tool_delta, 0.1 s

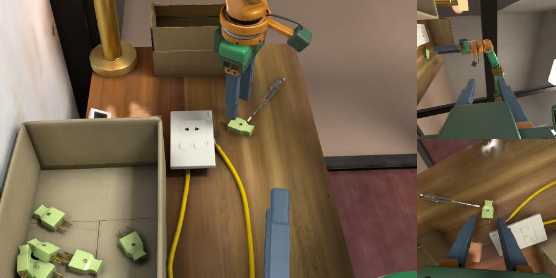R 55 582 588, 0 100 -1, -46 -1 -89, 39. L 73 425 277, 9 -20 98, -3 -98 -19, 40. Camera 642, 1 75 66, 100 -1 0

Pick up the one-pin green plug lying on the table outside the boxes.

R501501519500500500499 L500500500
